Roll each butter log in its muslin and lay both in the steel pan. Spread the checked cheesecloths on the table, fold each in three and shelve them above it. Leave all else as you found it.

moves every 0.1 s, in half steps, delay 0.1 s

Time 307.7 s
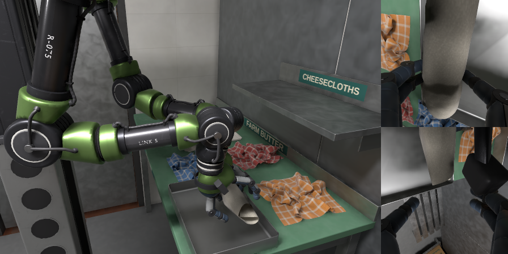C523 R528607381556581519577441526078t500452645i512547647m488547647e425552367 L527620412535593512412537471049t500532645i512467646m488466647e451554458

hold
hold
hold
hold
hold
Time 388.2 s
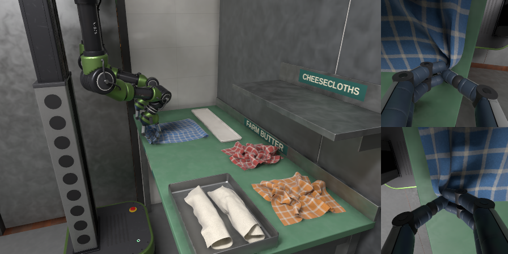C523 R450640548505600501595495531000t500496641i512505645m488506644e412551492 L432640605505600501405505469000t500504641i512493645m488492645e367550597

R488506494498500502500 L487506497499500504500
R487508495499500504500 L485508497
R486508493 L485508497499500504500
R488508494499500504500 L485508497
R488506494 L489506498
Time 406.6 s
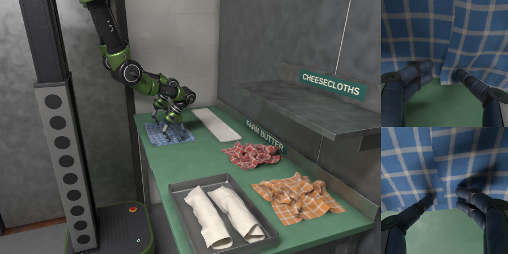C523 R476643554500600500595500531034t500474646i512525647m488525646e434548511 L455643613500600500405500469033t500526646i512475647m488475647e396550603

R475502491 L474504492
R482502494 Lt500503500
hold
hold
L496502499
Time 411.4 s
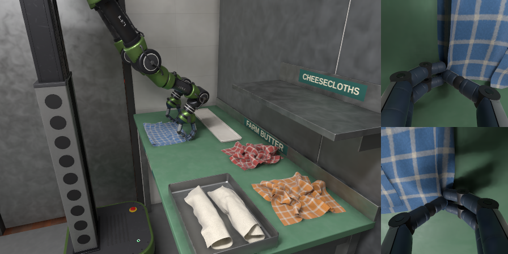C523 R494644558500600500595500531000t500495640i512506643m488507643e452539522 L474644620500600500405500469000t500504639i512493643m488494643e418543609

R493498497t500509497i500492497m500491497 L493498497t500492497i500509497m500508497
R493498497t500509496i500491497 L493498497t500491497m500509497
R493500497t500510496 L491500498t500491496i500510496
R493500497i500490496m500490496 Lt500490496m500510496
R493500497 L493500497
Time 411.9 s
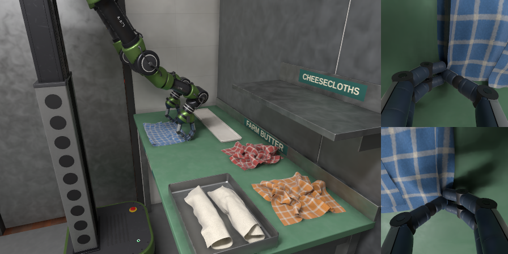C523 R493643558500600500595500531000t500495641i512506644m488507644e451540521 L472643620500600500405500469000t500504641i512494644m488494644e416544608

Rt500511495m500489496 Li500511495
Lt500490495
Ri500489496 Lm500511496
Rm500489495
Ri500489495
Rt500512494i500489495m500488495 Lt500489495
hold
Li500512495
Lm500511495
R498500498 L498500498
R495494497501500496500 L493494497501500496500
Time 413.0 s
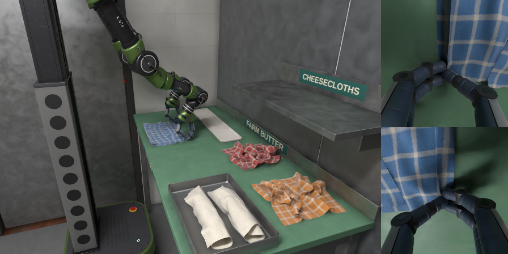C523 R492643558500600500595500531000t500495641i512506644m488506645e450540521 L472643620500600500405500469000t500504641i512494645m488494644e415544608

R489484496504500491500 L489484496504500491500
R482472492507500484500 L480472494507500484500t500488494
R473462490507500478500 L475460491507500478500
R467458489508500474500 L467458489508500474500
R465460489508500474500 L464460487508500474500
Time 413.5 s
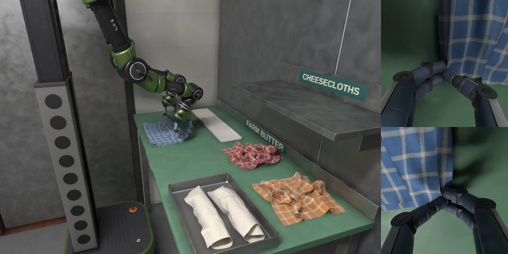C523 R489639557510599503594490531000t500495641i512506644m488506645e439546514 L469639619510599503405510469000t500504641i512494645m488494645e404548605

R462464488508500474500 L462464488508500474500m500512495
R462468486509500475500 L462468486509500475500
R458470487509500475500 L458470485509500475500
R454472486509500475500 L453472484509500475500i500513495
R449476485509500475500i500489495 L449476483506500474500
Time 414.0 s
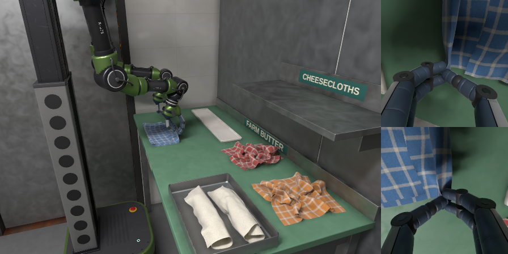C523 R482631554528595509591470530000t500495641i512506644m488506645e421551500 L462631616528595509409530470000t500504642i512494645m488495645e382551600

R449482483509500475500 L449482483506500474500i500513494
R449490485509500475500 L451492482509500475500t500487493m500512494
R451500484509500475500 L451500482509500475500
R451508484509500475500 L451508482509500475500
R451514484509500475500 L449512483507500476500
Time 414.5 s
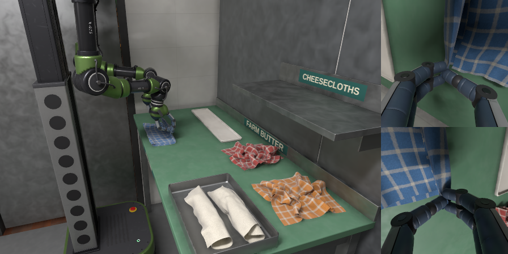C523 R472629551545588515584453527000t500495641i512506644m488506645e407551487 L452629613545588515416548473000t500504642i512495645m488495645e361549596

R451516484509500475500 L449518483509500475500
R451520484509500475500 L451520482508500474500
R456524485509500475500 L453524484507500476500
R458526487507500476500 L456526485507500476500
R460532488507498478500 L460530486507500478500
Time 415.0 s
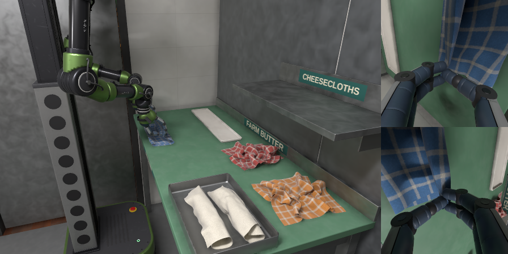C523 R462633548560577519574437524000t500495642i512505644m488506645e401548473 L442633609560578520426563476000t500504642i512495645m488495645e344544596

R463534490508498480500 L462534488507500478500
R471532490506498482500 L469532491506502482500
R478526493505500487500 L476526493503502485500
R487516497 L487516495
hold
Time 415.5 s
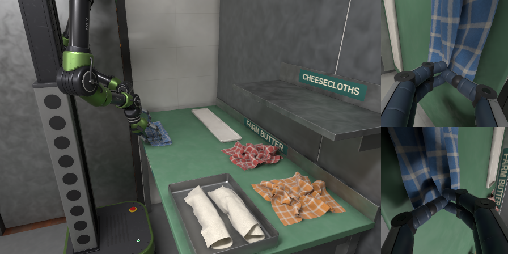C523 R456639546570567523564426521000t500495642i512505644m488506645e404546466 L435639607570568523436574479000t500504642i512495645m488495645e336540601

hold
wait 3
R500500500 L500500502
R502502500 L502500502
hold
hold
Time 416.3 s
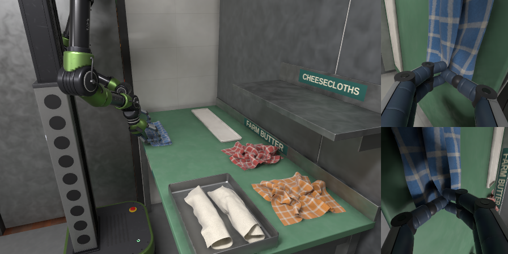C523 R456639547571567523564426521000t500495642i512505644m488506645e405546466 L435640607571567522436574479000t500504642i512495645m488495645e336540601

hold
L500500500
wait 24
R496500499 L498500498
R491500498 L493502497
R489502496 L491502498
R489502496 L491502498
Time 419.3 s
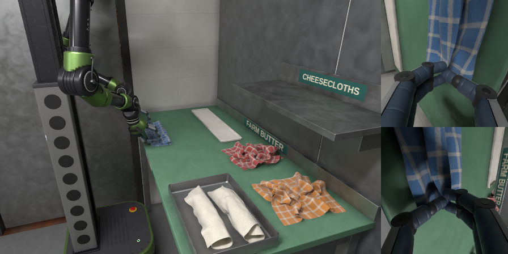C523 R455640546571567523564426521000t500495642i512505644m488506645e405546466 L435640607571567522436574479000t500504642i512495645m488495645e336540601

R489502496 L491502498
R489502496 L491502498
L493500497
hold
hold
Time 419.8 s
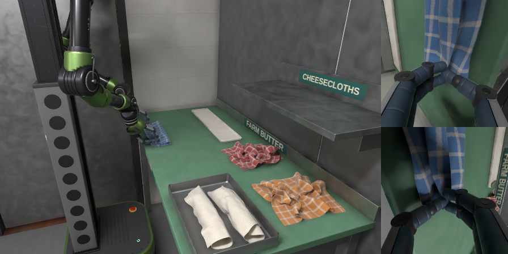C523 R453640546571567523564426521000t500495642i512505644m488506645e406546465 L433640607571567522436574479000t500504642i512495645m488495645e335540602

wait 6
R500496500t500511495i500490496m500490495 L502496500t500488494i500511495m500511495
R502492500t500504499i500497499m500496498 L502494500500500502500t500496498i500504498m500504498
R502490500498500502500t500494503i500505501m500504501 L502492502t500506503i500495501m500495501
R502490500t500489504i500509502m500509502 L502490502t500510504i500492502m500491502
R502490502499500504500t500486504i500512502m500511502 L502490502498498502500t500515504i500488502m500488502
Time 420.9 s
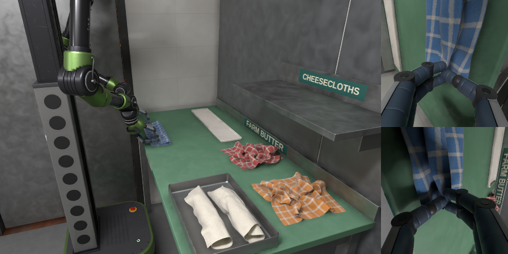C523 R453639546570567523564426521000t500494642i512507645m488507645e406546464 L433639607570567522436574479000t500505642i512494645m488494645e335540602

R502490502t500492502i500507501m500507501 L502490500499500504500t500508502i500493501m500493501
R502490502498500502500t500493500i500507500m500507500 L502490500499500504500t500507500i500493500m500493500
R502490500498500502500t500497500i500503500m500503500 L502490500t500502500i500497500m500497500
R498490500t500495500i500506500m500506500 L498490498498500502500t500506500i500494500m500494500
R494492499499500504500i500504500m500504500 L495492497499500504500t500503500i500497500m500497500
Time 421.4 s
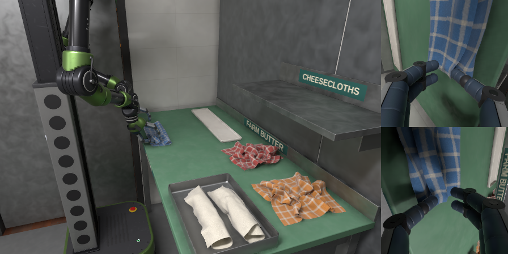C523 R454637546569569522566428522021t500480646i512518646m488518647e405546464 L434637607569569522434572479019t500519646i512482647m488482647e334539602

R489492498499500504500t500494500i500506500m500506500 L493492495t500507500i500494500m500493500
R489492498499500504500t500497500i500503500m500503500 L493492495499500504500t500503500i500497500m500497500
R489490498499500504500t500494500i500506500m500506500 L490492494t500506500i500493500m500493500
R490492500t500497500i500503500m500504500 L490492494499500504500t500503500i500497500m500497500
R489492498499500504500t500494500i500506500m500506500 L490492494499500504500t500506500i500493500m500493500
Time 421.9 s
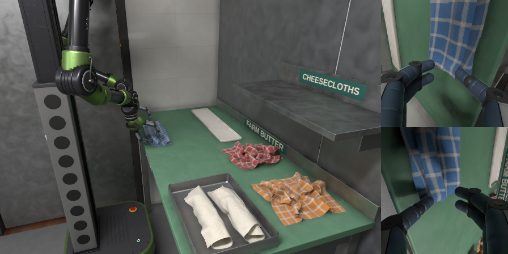C523 R452635546567571522568430522033t500474646i512525647m488524647e405545463 L432635606567571522432570478032t500526646i512476647m488476647e333539602

R490492500t500497500i500503500m500503500 L490490494t500503500i500497500m500497500
R489492498499500504500t500494500i500506500m500506500 L490492494499500504500t500506500i500493500m500493500
R489492498t500497500i500503500m500503500 L490492494499500504500t500503500i500497500m500497500
R489492498499500504500t500494500i500507500m500507500 L492492494499500504500t500507500i500493500m500493500
R490492500499500504500t500497500i500503500m500503500 L490492494499500504500t500503500i500497500m500497500
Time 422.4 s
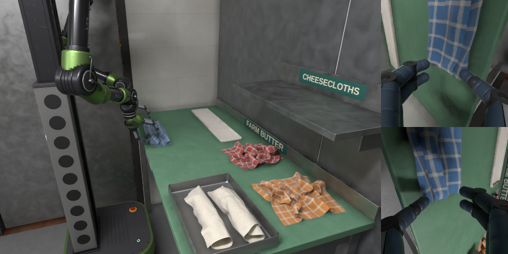C523 R449634545565573521570432523047t500467646i512532647m488532647e405545462 L430634605565573521430568477047t500533646i512468647m488468647e332538604

R488494501497500505500t500493500i500507500m500507500 L490492492499500504500t500507500i500493500m500493500
R488494501497500505500t500497500i500503500m500503500 L490494490497500505500t500503500i500497500m500497500
R486494501497500505500t500493500i500507500m500507500 L490494490497500505500t500507500i500493500m500493500
R486494501499500504500t500497500i500504500m500504500 L490496490497500505500t500503500i500496500m500497500
R485496499499500504500t500493500i500507500m500507500 L490496490499500504500t500507500i500493500m500493500
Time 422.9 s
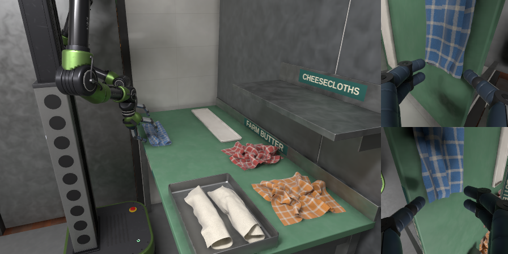C523 R447632545562576520572435524060t500460646i512538647m488538647e406545461 L428632603562576520428565476060t500540646i512462647m488462647e331537606

R485496499499500506500t500496500i500504500m500504500 L490496490499500504500t500504500i500496500m500496500
R486494501499500506500t500493500i500507500m500507500 L489494488499500504500t500507500i500493500m500493500
R488494501499500506500 L490494490499500504500
R492496500 L494496493499500504500
L497498497t500501499
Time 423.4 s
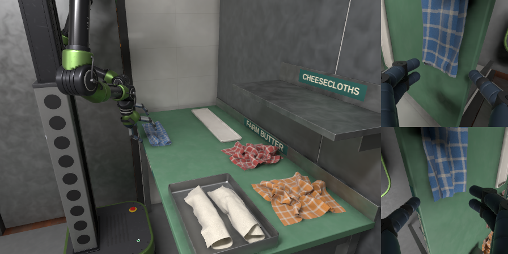C523 R444631546559578520574438524077t500452646i512547647m488547647e406545461 L426631601560578519426563476077t500548646i512453647m488454647e331537610

R498500500
hold
hold
R502510502i500501500m500501500 L502510500t500501500m500499499
R505520503t500497500i500503500m500503500 L506520499t500503501i500497500m500497500
R506534507 L510534500m500497500
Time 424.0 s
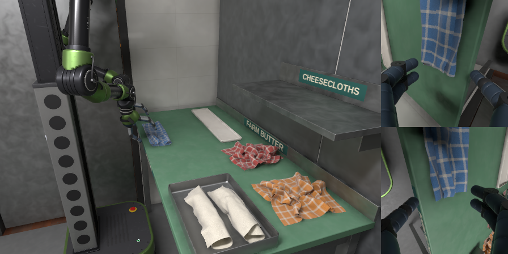C523 R443631546558579520575438524080t500451646i512548647m488548647e406545461 L425632600559579519425562476080t500549645i512452647m488452647e331537610

R508544508t500497500i500503500m500503500 L510546500t500503500i500497499m500497500
R506552507 L510552500
R505556505 L506556499
R501556504 L503556497i500499500
R500556502t500499500 L502556498
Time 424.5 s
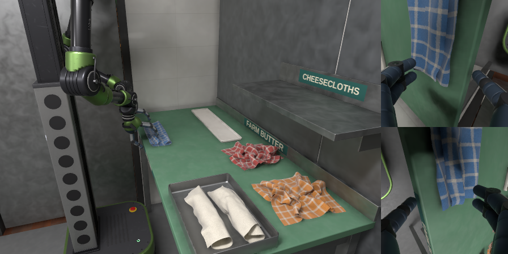C523 R445641547559579519575438524086t500448646i512551647m488551647e407547466 L428641600559579519425562476087t500553646i512449646m488449647e337540608

R500548500t500503500i500497500m500498500 L502546498
R500536500t500499500i500501500m500501500 L500536498
R500520500t500502500i500497500m500498500 L500522498
Rt500499500i500501500m500501500
L498502500
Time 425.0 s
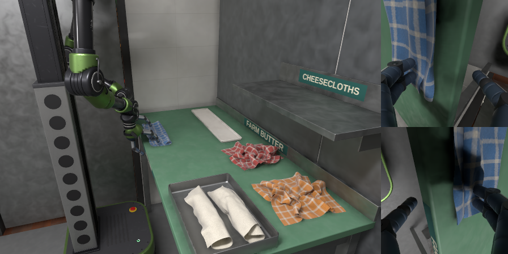C523 R445650547559579519575438524086t500448646i512551647m488551647e408548471 L428650600559579519425562476087t500553645i512448646m488449647e342543608

hold
hold
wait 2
Ri500499500m500499500 Lt500497500i500502500m500502500
Rt500507500i500494500m500495500 L500498500t500492500i500506500m500506500
R498498498t500503500i500496500m500496500 L500496498t500498500i500502500m500501500
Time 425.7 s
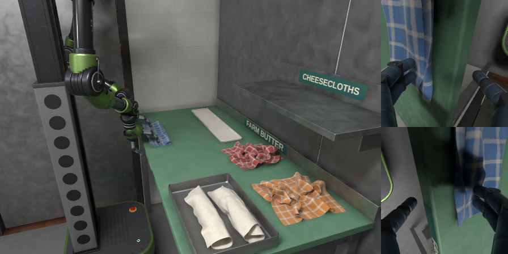C523 R445650547558579519575438524086t500448646i512551647m488551647e408548471 L428651600559579519425562476087t500552645i512448646m488449647e342543608

R496496499t500503500i500495500m500496500 L498496498t500492500i500507500m500507500
R493496497t500499500i500499500m500500499 L495496497t500497500i500504500m500504500
R493496497t500505499i500496500m500496500 L494496499t500495500i500504500m500504500
R495496497t500502499m500497500 L493496497t500487499i500510500m500510500
R496496499t500504499i500495500m500495500 L494496499t500496500i500505500m500505500
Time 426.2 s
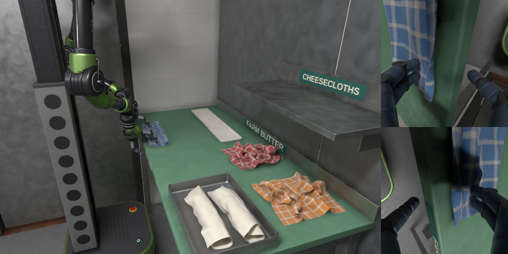C523 R444650547559579519575438524077t500452646i512547647m488547646e408548470 L427650600559579519425562476072t500545645i512455646m488455647e341542608

R496496499t500505500i500495500m500495500 L495496497t500497500
R493496497t500505500i500495500m500495500 L494496499t500494499i500507499m500507499
R493494497t500505500i500495500m500495500 L495496497t500498500i500501500m500501500
Rt500505500i500495500m500495500 L495494497t500494499i500505500m500505500
R495496497t500505500i500495500m500495500 L495494497t500499500i500501500m500501500
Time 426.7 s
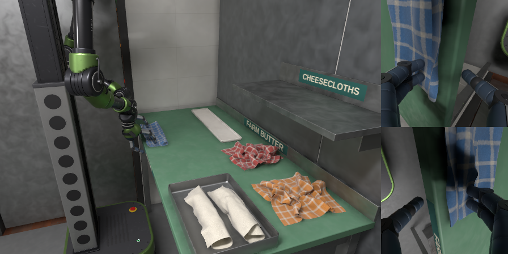C523 R443649547558579519575438524064t500459645i512540647m488541647e409548469 L426649599559579519425562476055t500535645i512463646m488462646e340542609

R495496497t500503500i500498500m500498500 L496494499t500493500i500505500m500506500
R493496497t500510499i500492499m500492499 L494496499t500495500i500504500
R494496499t500505500i500495500m500495500 L494496499t500495500i500504500
R494496499t500504500i500495500m500495500 L495496497t500495500i500504500m500504500
R496494499t500502500i500498500m500499500 L495496497t500495499i500504499m500504499
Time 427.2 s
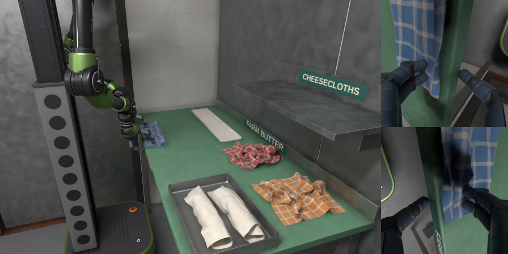C523 R442648546558579519575438524048t500468645i512534646m488533646e409547468 L425648599559579519425562476046t500530645i512467646m488467646e339541611

R495494497t500506499i500495499m500496499 L495496497t500495499i500504499m500504499
Rt500507499i500494499m500495499 L496496499i500504500m500504500
R495496497t500503500i500495500m500496500 L496494499t500497500i500503500m500503500
R494496499t500498501i500496501m500497501 L495494497t500497500i500503500m500503500
R494496499i500496501m500497501 L495494497t500495500i500504500m500504500
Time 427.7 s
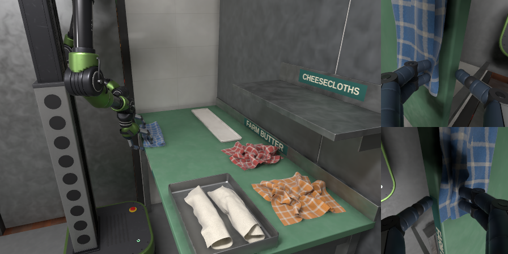C523 R441647546558579519575438524037t500474645i512528646m488528646e409547467 L424647599559579519425562476035t500525644i512472646m488472646e338541612

R493496497i500496500m500496500 L493496497t500495499i500505500m500505500
R495496497i500495500m500495500 L494496499t500494498i500505499m500505499
R495496497i500494500m500495500 L494496499t500497500i500503500m500503500
R495496497i500495500m500495500 L496496499t500497500i500503500m500503500
R493496497i500494500m500495500 L495496497t500497500i500503500m500503500
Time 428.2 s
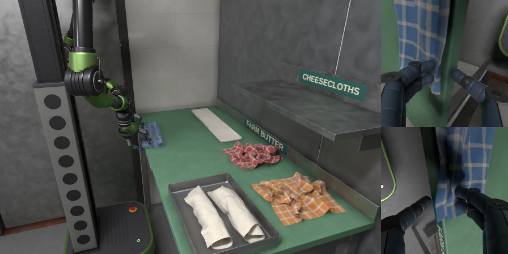C523 R440646546558579519575438524034t500471645i512523647m488523646e410547466 L423646598559579519425562476023t500518643i512478645m488478645e338540614

R493496497i500494500m500495500 L495496497t500499502i500503501m500503501
R496496499i500494500m500495500 L495496497i500506501m500503501
R495496497i500494499m500495500 L495496497t500499502i500503501m500503501
R495496497i500493499m500495500 L495494497t500496500i500504500m500505500
R493496497m500495500 L494494499t500495500i500505500m500505500
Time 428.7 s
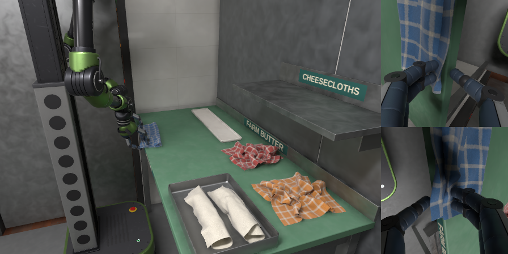C523 R439645545558579520575438524028t500471645i512516647m488516647e411547465 L422646598559579519425562476017t500516645i512483646m488481647e337539615

R496496499t500504499i500497499m500498499 L494496499t500495500m500505500
R496496499t500513497i500491497m500493497 L494496499t500495500i500505500m500505500
R496496499t500521493i500486494m500487494 Lt500495500i500505500m500505500
Rt500520493i500485493m500486494 L498498498t500495500i500505500m500505500
Rt500514495i500487495m500488496 Lt500495500i500505500m500506500
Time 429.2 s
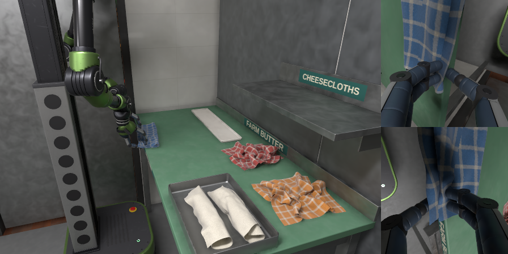C523 R437644545558579520575438524008t500482643i512507645m488507644e411546464 L420645598559579519425562476003t500509645i512489647m488488647e336539617

Lt500495500i500505500m500506500
Rt500509497i500489496m500489496 Lt500499499i500506499m500507499
R500504498498500500500t500511496i500488495m500488495 Lt500499499i500507499m500503499
Li500508499
Lt500496498i500503498m500504498
Ri500487495m500487495 Lt500488495i500509496m500510496
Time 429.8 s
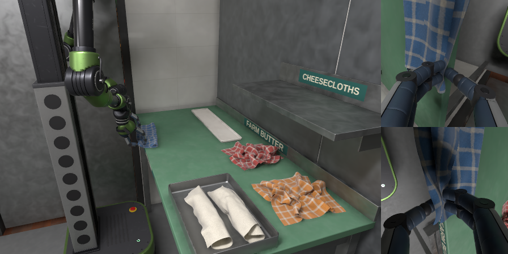C523 R437644545559579519575438525001t500487642i512505644m488506644e411546464 L420644597559579519425562476000t500509646i512493648m488491648e336539617

Lt500481490i500515492m500516493
Lt500478487i500519490m500519491
Rt500512495i500487494 Lt500483491i500515493m500515493
Lt500483491i500515493m500516493
Rm500487494 Li500516493
Lt500482490i500517492m500517492
Lt500481490
Lt500480489i500518491m500518492
Lm500518491
hold
L498502500t500482490i500516492m500516492
Lt500491495i500508496m500509496
L498500500t500505500i500497499m500497499
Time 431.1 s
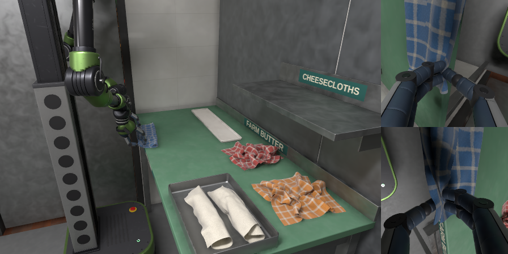C523 R437644545559579519575438525001t500487642i512504645m488505645e411546464 L420644597559578519425562476000t500505645i512494647m488493647e336538617

Lt500509501i500493500m500494500
L500498500t500510501i500492500m500493500
L500496500t500509500i500492500m500492500
Lt500505500m500495500
Lt500502500
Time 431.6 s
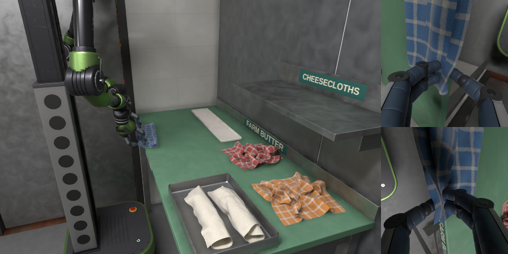C523 R437644545559579519575438525001t500487642i512504645m488505645e411546464 L420644597559579519425562476014t500516645i512485646m488485646e336538618

L502500500t500503500i500496500m500497500
L504500501
L506502501t500505500i500495500m500495500
L509502502
L509502502t500505500i500495500m500494500
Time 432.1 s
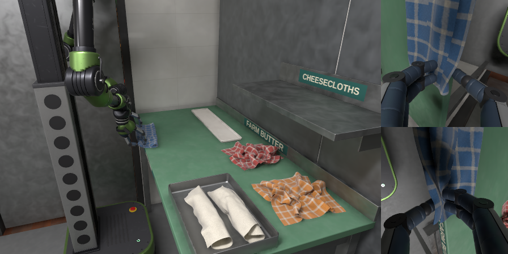C523 R437644545559579519575438525001t500487642i512504645m488505645e411546464 L421644598559579519425562476023t500521645i512480646m488480646e336538617

L509502502m500496500
L507502503t500505500i500495500m500495500
L509502502t500504500i500496500m500496500
L509504502t500505500i500495500m500495500
L509506502
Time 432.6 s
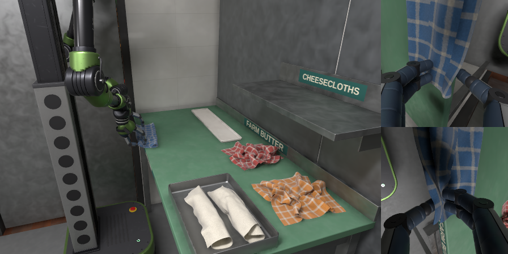C523 R437644545559579519575438525001t500487642i512504645m488505645e411546464 L422644598559579519425562476036t500527645i512474646m488474646e336539614

L507514503i500497500
L504522501
L502524502
hold
hold
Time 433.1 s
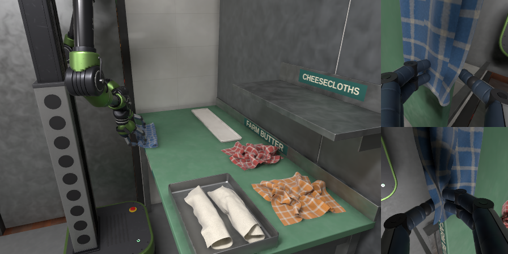C523 R437644545559579519575438525001t500487642i512504645m488505645e411546464 L424648599559579519425562476042t500530645i512470646m488470646e338541612

hold
Lt500498500i500503500m500503500
L500500500t500496499
L500498498t500497500
L498498498t500496500i500505500m500505500
L496498499i500505500
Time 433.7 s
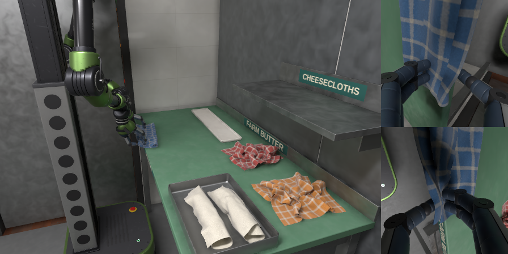C523 R437644545559579519575438525001t500487642i512504645m488505645e411546464 L424648599559578519425562476039t500527645i512471647m488471646e339541612

L496498499t500496500i500505500m500505500
L493498497t500497500i500505500m500505500
L493496497t500496500i500506500m500505500
Li500506500m500505500
L494498499t500496500i500506499m500506499
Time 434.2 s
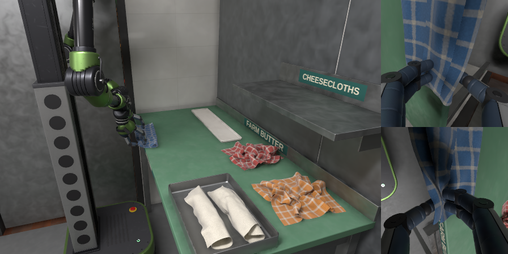C523 R437644545559579519575438525001t500487642i512504645m488505645e411546464 L423647598559578519425562476029t500522645i512476647m488475647e338540614

L494498499i500507499m500506499
L494498499t500496500m500506500
L494498499i500506499
L495498497t500496500i500506500m500505500
L495498497m500506500
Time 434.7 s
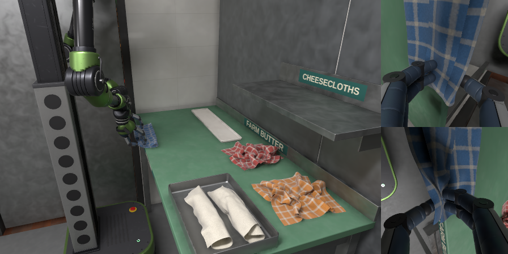C523 R437644545559579519575438525001t500487642i512504645m488505645e411546464 L422646598559578519425562476019t500517645i512481647m488480647e337540615

L495496497t500496500i500506499m500507499
Lt500496500i500507499m500507499
L496498499t500496500i500507499m500507499
L496498499t500496500m500506499
L494498499t500496500i500506499m500506499
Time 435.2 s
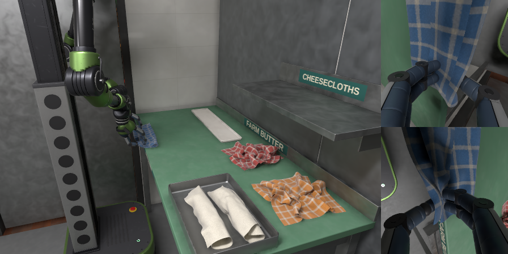C523 R437644545559579519575438525001t500487642i512504645m488505645e411546464 L421645598559578519425562476009t500511645i512486647m488485647e337539616

Lt500496500i500506499m500506499
Lt500495500i500506499m500506499
Lt500495500i500506500m500506500
Lt500494499i500504499m500502499
Lt500495498i500505498m500504498
Lt500487494i500512495m500511496
Lt500492496i500509496m500508497
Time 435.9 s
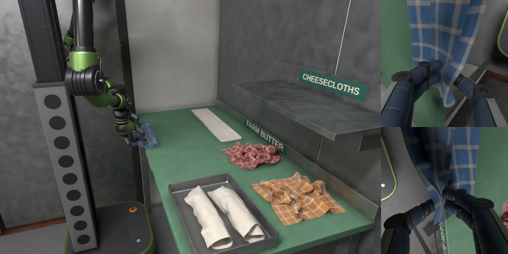C523 R437644545559579519575438525001t500487642i512504645m488505645e411546464 L420645597559578519425562476003t500508647i512488648m488487647e337539617

Li500509497
hold
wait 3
R506492501500500500500 L504488501500500500500
R511478502500500498500 L509472504500500498500
R519456504501500496500 L518450506501500496500m500507498
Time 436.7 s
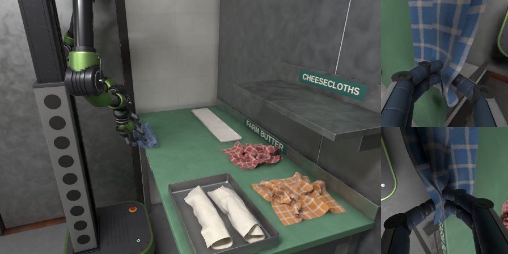C523 R437643545559579519575438525000t500487642i512503645m488505645e411546464 L420644598559578519425562476000t500506646i512489647m488489647e336539617

R526438506503500493500i500488494m500487494 L526432506503500493500
R532426507504500491500 L532422507504500491500t500493497m500506498
R537424508504500489500t500513495i500488494 L537422508504500489500t500492497i500507497m500507498
R541424507503500487500 L541424507505500487500t500491496i500508497
R544426506503500485500 L544424506505500487500t500490496m500508497
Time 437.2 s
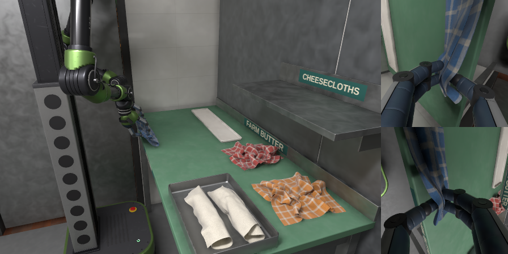C523 R444629547563575521571434524000t500487642i512503645m488505645e409545460 L427629599563575520429566477000t500506646i512491647m488490647e331536615

R548426506505502485500m500486494 L548426506505498487500t500489495i500509496
R550426505505502485500i500487494 L550426505505498487500i500510496m500509496
R550426503505500487500 L552428505505500487500t500488494m500510496
R550426505503500487500t500514494 L552428505505500487500t500487494i500511496
R550428505503500487500i500487494m500486493 L550428505503500487500t500486493i500512495m500511495
